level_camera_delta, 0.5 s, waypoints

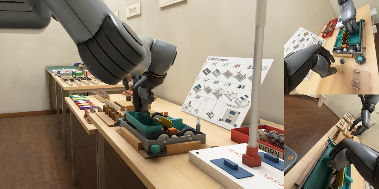R -1 211 925, -1 100 2, -40 -2 92, 7, tips 16 35 124, 25 58 124, 6 58 124, -13 42 57. L -46 157 1164, -1 100 0, -89 -1 45, 16, tips 16 -31 124, 25 -63 124, 6 -63 124, -13 -40 66. Base. Camera 1130, 0 16 99, 100 0 0

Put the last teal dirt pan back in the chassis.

R501507498498500500493t502520492i499490496m500491496r500499500 L500500500500500500501t500500500i500500501m500500500r500500500 B500500500
